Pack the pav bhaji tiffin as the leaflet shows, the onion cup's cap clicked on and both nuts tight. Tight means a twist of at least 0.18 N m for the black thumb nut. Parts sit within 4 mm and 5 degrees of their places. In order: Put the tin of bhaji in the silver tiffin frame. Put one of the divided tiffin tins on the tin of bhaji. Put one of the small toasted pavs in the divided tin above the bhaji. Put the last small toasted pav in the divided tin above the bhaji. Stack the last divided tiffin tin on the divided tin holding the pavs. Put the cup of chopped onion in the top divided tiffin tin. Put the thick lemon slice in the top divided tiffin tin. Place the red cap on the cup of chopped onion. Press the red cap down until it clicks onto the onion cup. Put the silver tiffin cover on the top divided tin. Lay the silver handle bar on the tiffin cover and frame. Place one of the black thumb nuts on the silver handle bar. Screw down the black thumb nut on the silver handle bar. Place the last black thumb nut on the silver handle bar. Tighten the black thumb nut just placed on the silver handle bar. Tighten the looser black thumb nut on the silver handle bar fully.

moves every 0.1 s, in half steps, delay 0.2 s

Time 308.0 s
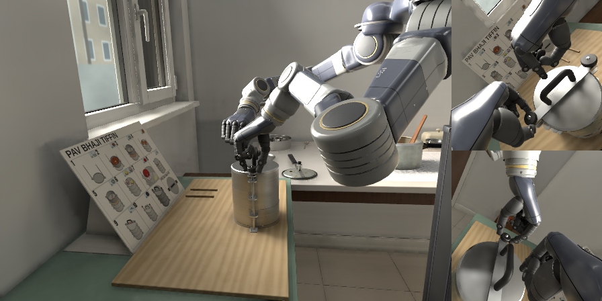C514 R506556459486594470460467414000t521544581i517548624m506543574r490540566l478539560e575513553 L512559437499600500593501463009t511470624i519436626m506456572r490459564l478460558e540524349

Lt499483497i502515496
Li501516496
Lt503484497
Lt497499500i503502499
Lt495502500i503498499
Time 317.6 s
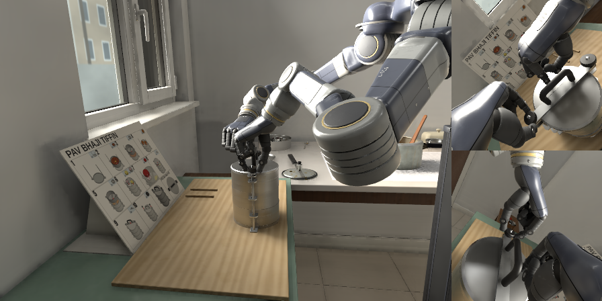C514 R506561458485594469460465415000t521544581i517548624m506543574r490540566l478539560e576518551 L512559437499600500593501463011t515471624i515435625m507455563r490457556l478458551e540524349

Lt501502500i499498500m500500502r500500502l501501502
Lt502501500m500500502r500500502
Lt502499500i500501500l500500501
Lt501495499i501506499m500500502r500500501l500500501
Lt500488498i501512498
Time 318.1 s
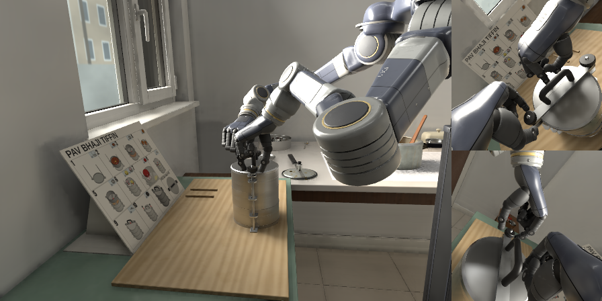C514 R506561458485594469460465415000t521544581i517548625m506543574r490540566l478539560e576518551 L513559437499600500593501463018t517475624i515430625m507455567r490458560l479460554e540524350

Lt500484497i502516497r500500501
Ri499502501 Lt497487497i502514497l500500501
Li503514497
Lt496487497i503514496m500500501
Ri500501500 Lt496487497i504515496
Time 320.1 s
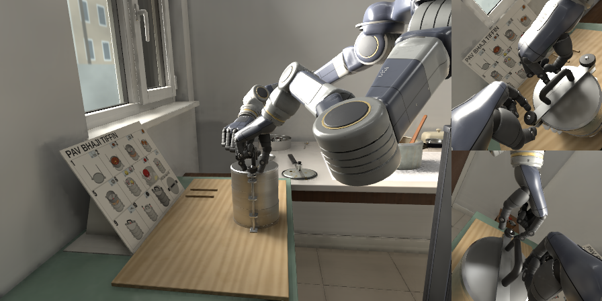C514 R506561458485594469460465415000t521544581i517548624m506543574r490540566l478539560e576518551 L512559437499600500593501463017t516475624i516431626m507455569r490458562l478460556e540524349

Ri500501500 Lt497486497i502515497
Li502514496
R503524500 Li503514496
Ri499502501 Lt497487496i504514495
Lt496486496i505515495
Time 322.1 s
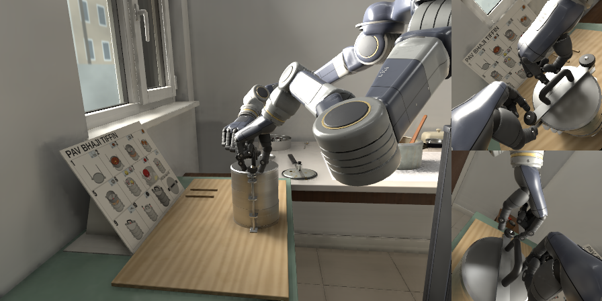C514 R506561458485594469460465415000t521544581i517549625m506543574r490540566l478539560e576518551 L513559437499600500593501463016t516474624i515431626m507455569r490458562l478460556e540524349

Ri500497499 Lt497487497i502515496
hold
Lt497487496i504514495
Ri500499500 Lt497486496
Ri500498499 Lt496485497i505515496
Ri500499500 Lt495484497i504515496
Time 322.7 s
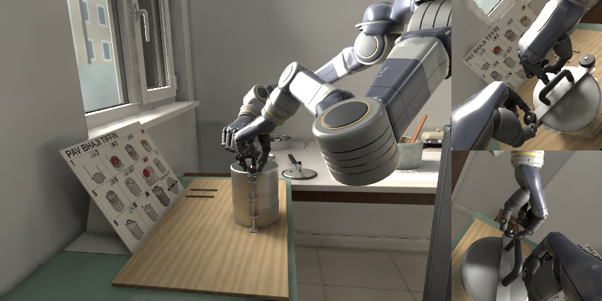C514 R506561458485594469460465415000t521544581i517548624m506543574r490540566l478539560e576518551 L512559437499600500593501463010t514470624i516435626m507455569r490458562l478460556e540524350

Ri500498499 Lt496483497i504516496
Li502517496
Ri500496499 Lt499483497
Ri500498500 Lt493497499i503503499
Lt492500499i504499499
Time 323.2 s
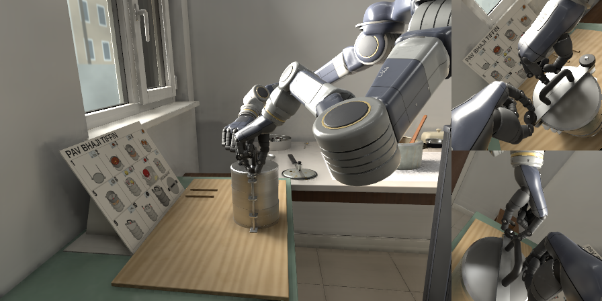C514 R506561458485594469460465415000t521544581i517549625m506543574r490540566l478539560e576518551 L513559437499600500593501463005t507468625i527439626m507455569r490458562l478460556e540524350

Ri500497499 Lt493501499i503498499
Ri500498499 Lt500505500i498495500
Lt509508500i491493500
Lt515508500i485493500
Ri500498499 Lt515505500i487496500
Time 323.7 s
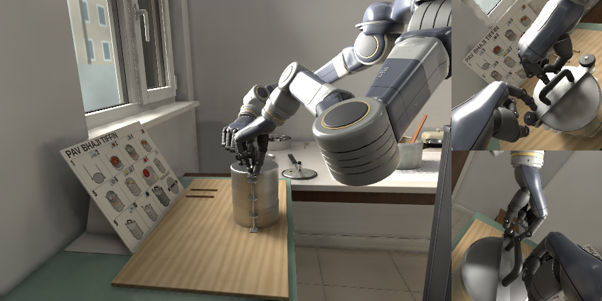C514 R506561458485594469460465415000t521544581i517548625m506543574r490540566l478539560e576518551 L513559437499600500593501463007t499468624i531437625m507455569r490458562l478460556e540524350

Ri500498499 Lt509498499i493502500
Lt504490498i499510499
Lt501485497i501515497
Lt498487497i502515496
Lt497488497
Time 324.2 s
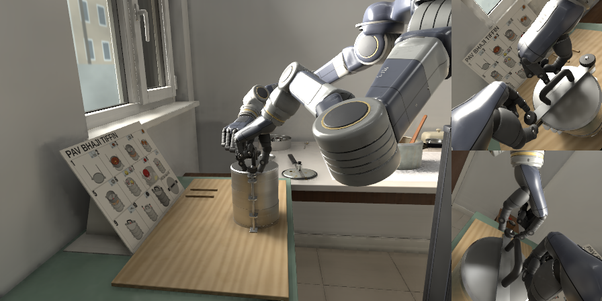C514 R506561458485594469460465415000t521544580i517547624m506543574r490540566l478539560e576518551 L512559437499600500593501463011t517471624i515434626m507455569r490458562l478460556e540524349

hold
Lt498488497i503514496
Lt498487497
Ri500499499 Lt497487497i503514496
Li503515496
Lt497486496
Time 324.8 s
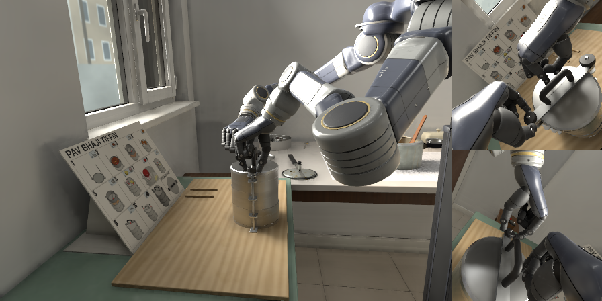C514 R506561458485594469460465415000t521544581i517547624m506543574r490540566l478539560e576518551 L512559437499600500593501463010t514470624i517435626m507455569r490458562l478460556e540524350

Li503515495
Ri500499499 Lt496500500i502501500
Ri500500499 Lt496503500i502498500
Lt496504500i502497500
Lt499504499i500497499
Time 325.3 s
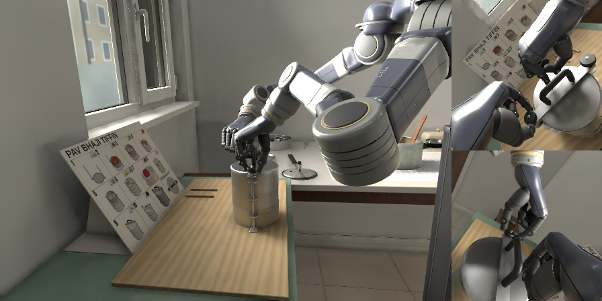C514 R506561458485594469460465415000t521544581i517547624m506543574r490540566l478539560e576518551 L512559437499600500593501463011t510471624i521434626m507455569r490458562l478460556e540524350

Ri500501500 Lt503503500i497497500
R503524503 Lt507502500i494498500
Ri500502500 Lt508501500i493499500
Ri499502500 Lt506499500i496502500
Ri499503500 Lt502493499i499508499
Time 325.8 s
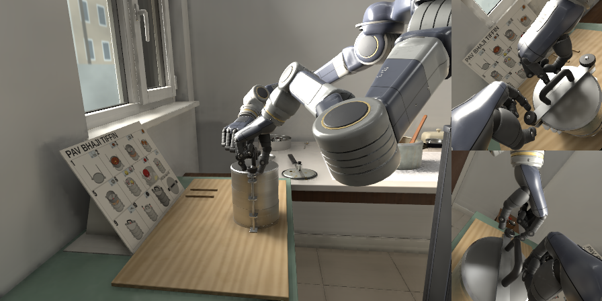C514 R506561458485594469460465415000t521544581i517547624m506543574r490540566l478539560e576518551 L513559437499600500593501463017t513475624i518430626m507455569r490458562l478460556e540524349

Ri499503500 Lt501486497i502514497
Ri499504501 Lt500485497i502516497
Ri499504501 Lt497488497
Ri499505501 Li502514496
Ri499505501
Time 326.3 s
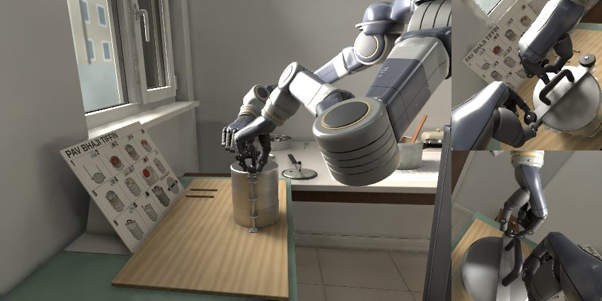C514 R506561458485594469460465415000t521544581i517549625m506543574r490540566l478539560e576518551 L512559437499600500593501463010t516470624i515435626m507455569r490458562l478460556e540524349

Ri499505501 Lt498488497i503514496
Ri499505501 Li503514496
Ri499505501 Lt497487497i503514496
hold
Ri499506501
Ri499506501
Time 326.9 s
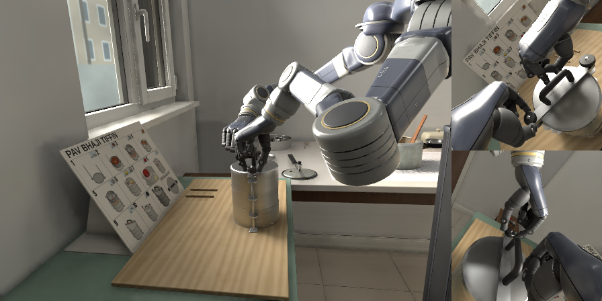C514 R506561458485594469460465415000t521544581i517549625m506543574r490540566l478539560e576518551 L512559437499600500593501463010t515470624i516435626m507455569r490458562l478460556e540524350

Ri499506501 Lt498502500i502499500
Lt498505500i502496500
Ri499506501 Lt498505500
Lt500504499i499498499
Lt503502500i497499500
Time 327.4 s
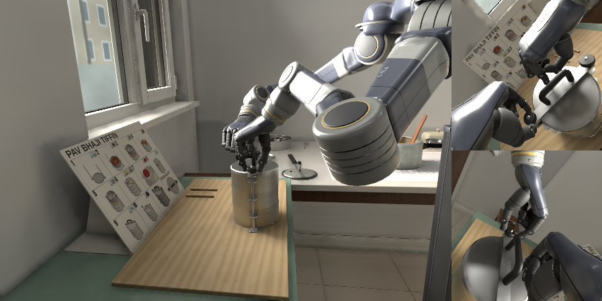C514 R506561458485594469460465415000t521544581i517550625m506543574r490540566l478539560e577518551 L513559437499600500593501463013t513472624i518432626m507455569r490458562l478460556e540524350

Ri499506501 Lt504501500i496499500
Ri499506501 Lt504499500i498501500
Ri499506501 Lt502494499i500506499
Ri499506501 Lt501488498i502512498
Ri499506501 Lt500485497i502515497
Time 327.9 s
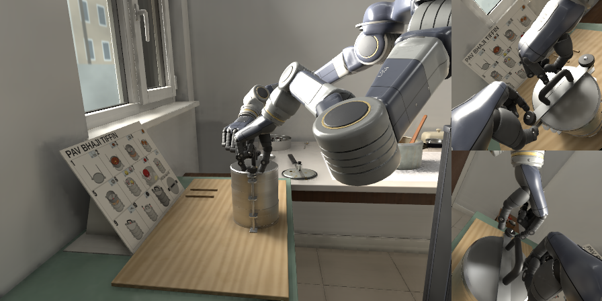C514 R506561458485594469460465415000t521544581i517551625m506543574r490540566l478539560e577518551 L513559437499600500593501463017t517475624i515431626m507455569r490458562l478460556e540524349

Ri499506501 Lt497488497i502514497
Ri499506501
Li502514496
Ri499505501
Lt498488497
hold
Li503514496
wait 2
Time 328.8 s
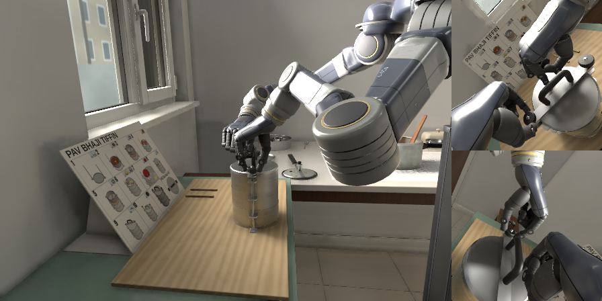C514 R506562458485594469460465415000t521544581i517551625m506543574r490540566l478539560e577518551 L513559437499600500593501463010t515470624i515435626m507455569r490458562l478460556e540524350

Lt499502500i500500499
Lt499505500i500497500
Ri499504500 Lt499506500i500496500
Lt500504500
Lt501502500i499499500
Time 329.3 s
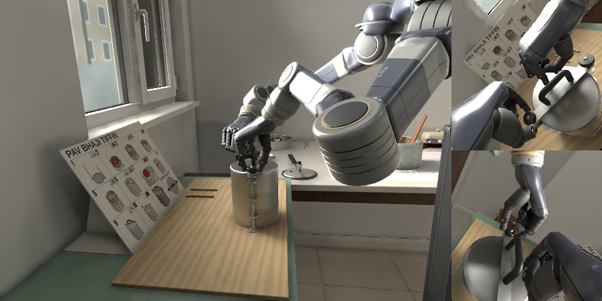C514 R506562458485594469460465415000t521544581i517551625m506543574r490540566l478539560e577518551 L513559437499600500593501463015t515474624i516432626m507455569r490458562l478460556e540524350

Lt502500500i498500500
Lt502500500i498500500
Lt502497500i500503500
Lt501491499i501509499
Ri499503500 Lt500485497i502515497
Lt497486497i502515496
hold
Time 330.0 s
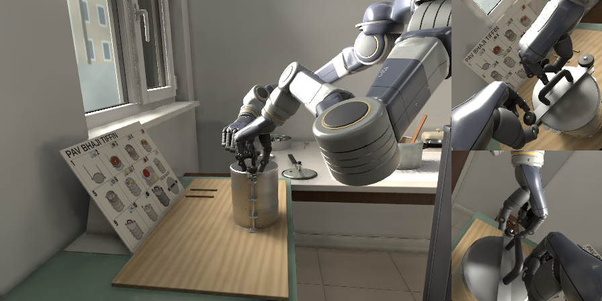C514 R506562458485594469460465415000t521544581i517551625m506543574r490540566l478539560e577518551 L513559437499600500593501463013t517472624i515433626m507455569r490458562l478460556e540524349

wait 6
Ri500502500
Lt501488497
Lt500493498i501508498
Lt500502499i500500499
Lt500506500i500496500
hold
Ri500501500
Lt499502500
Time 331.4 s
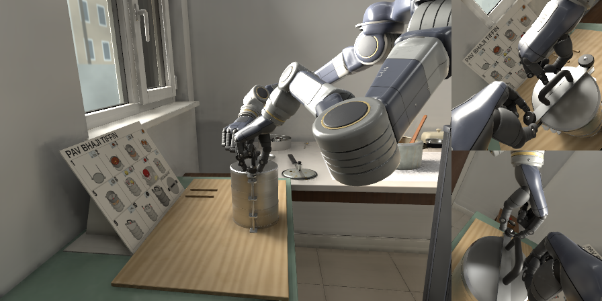C514 R506562458485594469460465415000t521544581i517551625m506543574r490540566l478539560e576518551 L512559437499600500593501463015t516473624i515432625m507455569r490458562l478460556e540524349

hold
Lt500499500
Lt500500501m500500502r500500502l500500501
Lm499500502r500502504l501502503
Lm499500502
L498500499m499500502l501501503
L495502496m500500502
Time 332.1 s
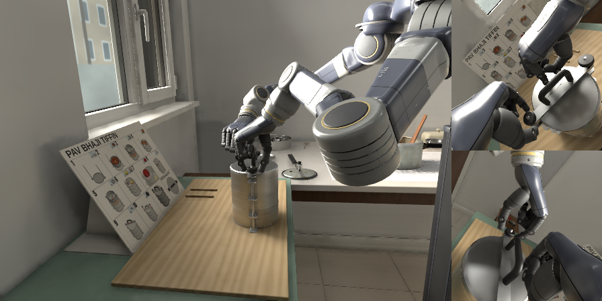C514 R506562458485594469460465415000t521544581i517551625m506543574r490540566l478539560e576518551 L512559437499600500593501463018t515476625i515431625m507455571r490459564l478460557e540524349

L497502495
Lm500501501
Ri499501500 L500500500m500501501
hold
Lm500500501
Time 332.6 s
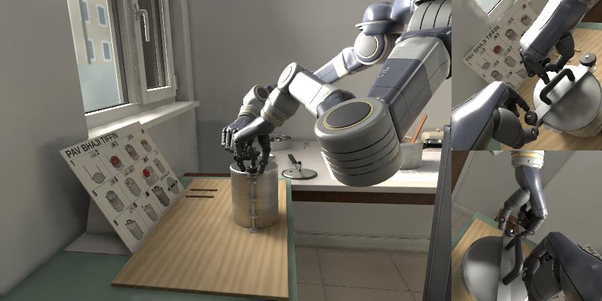C514 R506562458484594469460465415000t521544581i517551625m506543574r490540566l478539560e576518551 L512559436499600500593501463017t515476625i515430626m506456574r490460566l479461560e541524349

Ri500500499 Lm500500501
hold
L498502499
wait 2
Lt500498500i500501500
Lt500494500i500505500
hold
Lt500494500i500506500
Lt499500500i500506500
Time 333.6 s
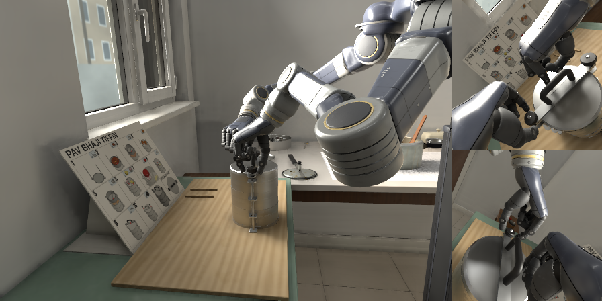C514 R506562458484594469460465415000t521544581i517551625m506543574r490540566l478539560e576518551 L512560436499600500593501463015t516474625i515431626m506456574r490460566l479461560e541524349

Ri500499499 Lt500496499i500504499
Lt500491497i501507497m500500498r500500499l500499499
Lt501486496i502510496m500500497r500500497l500500497
Lt501486496i502511497m500500497
Lm500500497r500500497l501500497
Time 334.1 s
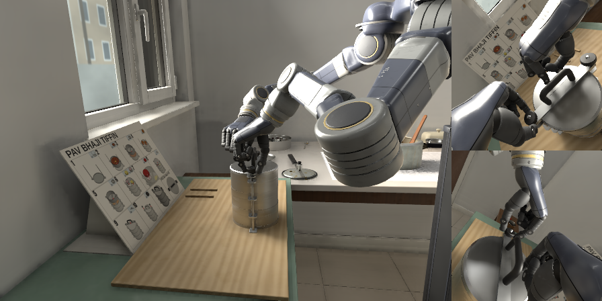C514 R506562458484594469460465415000t521544581i517551625m506543574r490540566l478539560e576518551 L512560436499600500593501463010t515472625i515436625m506456573r490460565l479461559e541524349

Lt501488497m500500497r500500497l501499497
Lm500500497
Lm500500497r500500497l500500498
Lm500500497l500500498
Lm500500497r500499497l500500498
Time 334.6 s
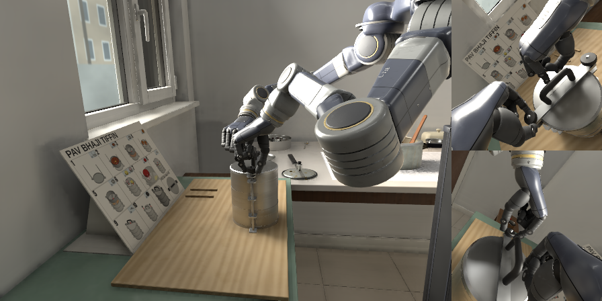C514 R506561458484594469460465415000t521544581i517551625m506543574r490540566l478539560e576518551 L512560436499600500593501463010t515471624i516436625m506456568r491460560l479460554e541524349

hold
Lm500500497r499499498l500499499
hold
hold
Lm500499499r500498499l500499499
hold
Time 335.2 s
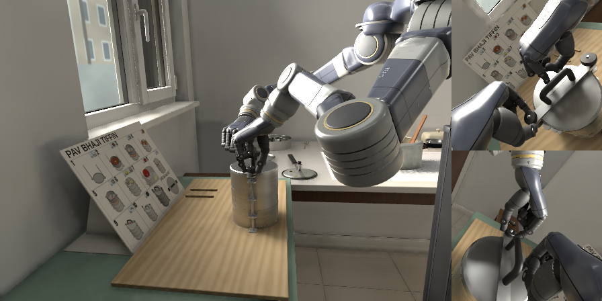C514 R506561458484594469460465415000t521544581i517551625m506543574r490540566l478539560e576518551 L512560436499600500593501463010t515471624i516436625m506455563r490458556l478459551e541524349

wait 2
Lt501490497i501510497m500500501r500500501l500500501
Lt500501500i500499500m500500502r500501502
Lt500505500i500495500m500500503r500501502l500501502
Lr500501502
Lt501503500i499497500m500500502r500500502l501501502
Ri500500499 Lt502501500m500501502r500500502
Ll501500502
Lt501496500i500504500m500500502r500500501
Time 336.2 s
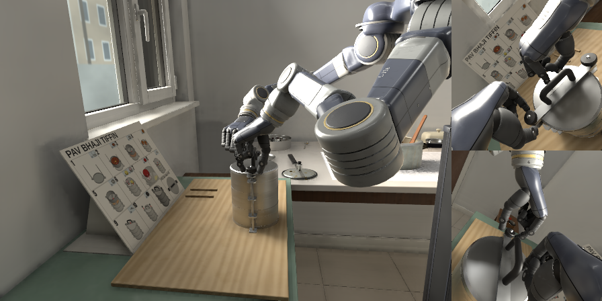C514 R506561458484594469460465415000t521544581i517551625m506543574r490540566l478539560e576518551 L512560436499600500593501463017t517475624i515430626m507456567r490458560l479460554e541524349

Lt500490499i501510499r500500501
Lt500485497i502516497
Lt497486497i502515497r500500501
Lm500500501
Lt496487497i503514496l500500501
Lt496486496i504514495
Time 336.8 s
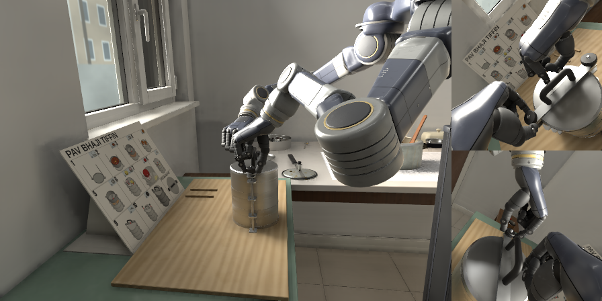C514 R506561458484594469460465415000t521544581i517551625m506543574r490540566l478539560e576518551 L512560436499600500593501463010t516471625i515436626m507456568r490458561l479460555e541524349

Lt496485496i505515495
Ri500501500 Lt495484496i505515495
Lt496483497i505516496
Lt497482497
Li500517495
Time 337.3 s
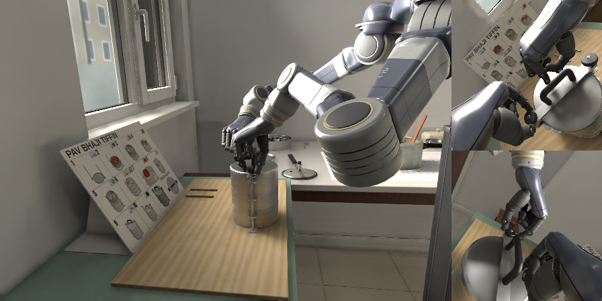C514 R506561458485594469460465415000t521544581i517551625m506543574r490540566l478539560e576518551 L512560436499600500593501463008t511469625i522436626m507456569r490458562l479460556e541524349

Lt491495499i502505499
Lt490498499i503502499
Lt490500499i504500500r500500501
Ri500500499 Lt497503499i501498499
Lt505506500i495494500
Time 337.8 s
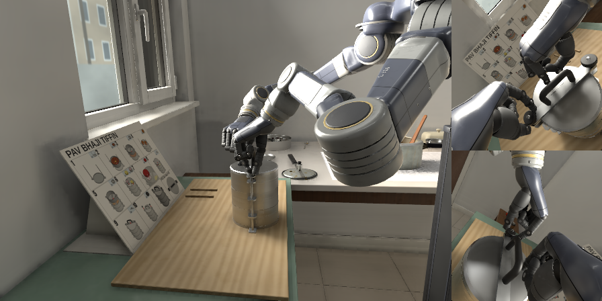C514 R506562458485594469460465415000t521544581i517551625m506543574r490540566l478539560e576518551 L512559436499600500593501463004t500466625i531439626m507456569r490458562l479460556e541524349

Lt513508500i488492500
Lt516507500i485494500
Lt512502500i489499500
Lt506494499i496506499
Lt502487497i501513498m500500501
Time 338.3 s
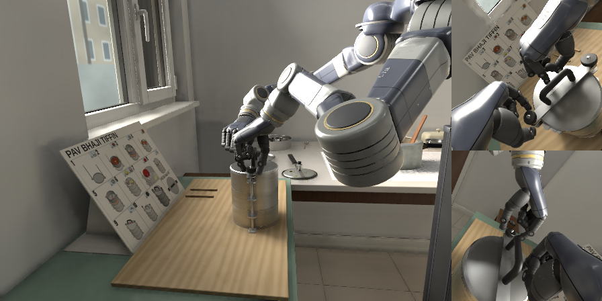C514 R506562458485594469460465415000t521544581i517551625m506543574r490540566l478539560e576518551 L512560436499600500593501463016t515475625i516431626m507456569r490458562l479460556e541524349

Lt501485497i502516497
Lt497487497
Li502514496
Lt497487496i503514495
Lt497486496i504515495
Li505515495
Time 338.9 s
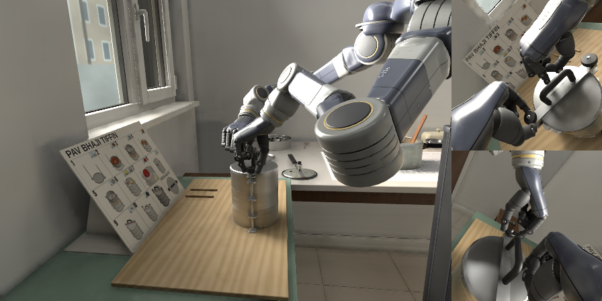C514 R506562458485594469460465415000t521544581i517551625m506543574r490540566l478539560e576518551 L512560436499600500593501463010t514470625i516435626m507456570r490458562l479460556e541524349

Lt496485497
Li503516496
L502500501t497484497
Li501516495
Lt493500499i503501499
Lt491502499i504499499
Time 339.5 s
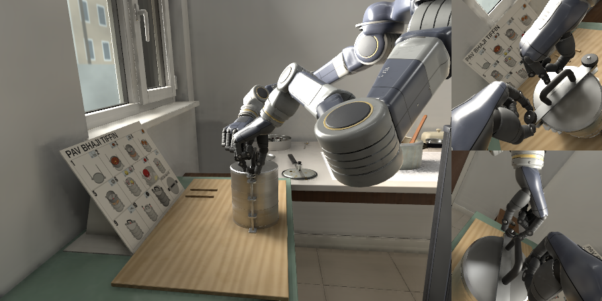C514 R506562458485594469460465415000t521544581i517551625m506543574r490540566l478539560e576518551 L512559436499600500593501463008t512469625i523436626m507456570r490458562l479460556e541524349

Lt493503499i503498499
Lt500504500i498497500
Lt507505500i492496500
Lt512504500i489497500
Lt511501500i491499500
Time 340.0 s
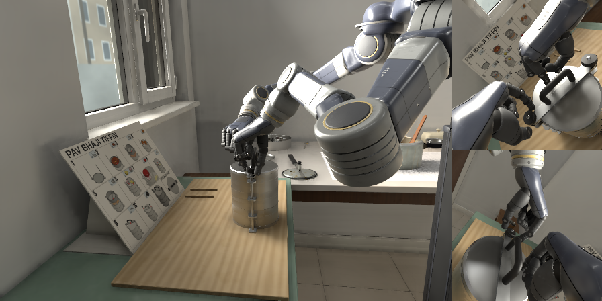C514 R506562458485594469460465415000t521544581i517551625m506543574r490540566l478539560e576518551 L512560436499600500593501463012t504472625i527434625m507456570r490458562l479460556e541524349

Lt506496499i495504499
Ri500501500 Lt502489498i500511498
Lt501485497i502515497
Lt497487497i502515497
hold
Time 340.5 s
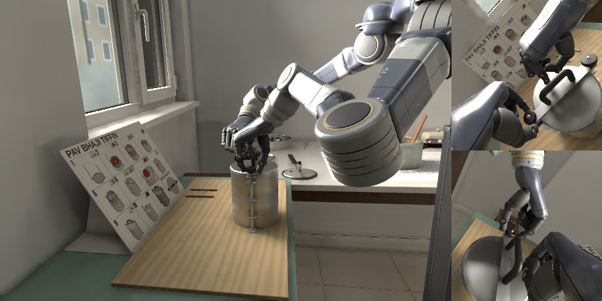C514 R506562458485594469460465415000t521544581i517551625m506543574r490540566l478539560e576518551 L512560436499600500593501463012t517471624i515434625m507456570r490458562l479460556e541524349

Li503514496
Lt498487497
hold
Lt497486497i503515496
Lt497486496
Li503515496
hold
Lt497500500i502501500
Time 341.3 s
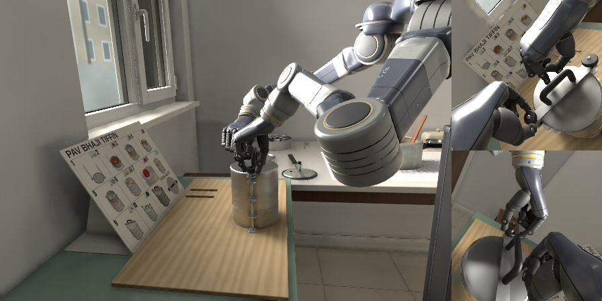C514 R506562458485594469460465415000t521544581i517551625m506543574r490540566l478539560e576518551 L512559436499600500593501463010t514470625i518435626m507456570r490458562l479460556e541524349

Lt496503500i502498500
Lt496505500i502497499
Lt499504500i500498499
Lt503503500i497498500
Lt506501500i495499500
Lt507501500i495499500
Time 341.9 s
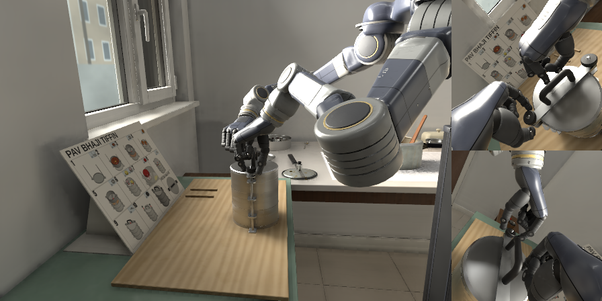C514 R506562458485594469460465415000t521544581i517551625m506543574r490540566l478539560e576518551 L512560436499600500593501463015t510474625i521432625m507456570r490458562l479460556e541524349

Lt504498499i497503499
Lt502491499i500508499
Lt500485497i501514497
Lt500485497i502515497
Lt497487497i502515497
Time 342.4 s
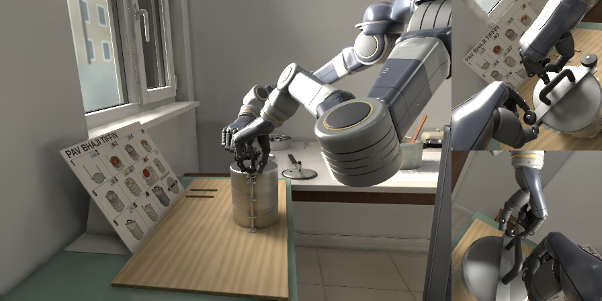C514 R506562458485594469460465415000t521544581i517551625m506543574r490540566l478539560e576518551 L512560436499600500593501463011t517471624i515434625m507456570r490458562l479460556e541524349

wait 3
Lt498487496i503514495
hold
Lt497487496
hold
hold
Lt499502500i502499500
Lt499505500i502496500
Li501497500
Lt501503500i499498500
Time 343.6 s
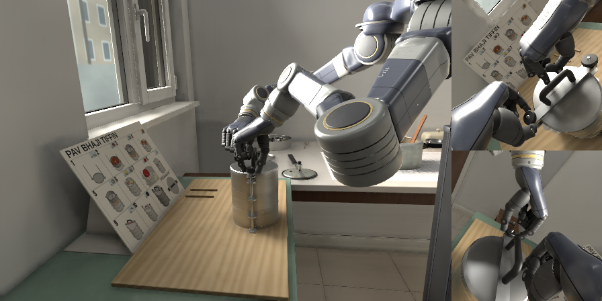C514 R506562458485594469460465415000t521544581i517551625m506543574r490540566l478539560e576518551 L512560436499600500593501463013t514472625i518433626m507456570r490458562l479460556e541524349

Lt502502500i497499500
Lt503501500i497500500
Lt503499500i498501500
Lt502494499i500506499
Lt501487498i502513498
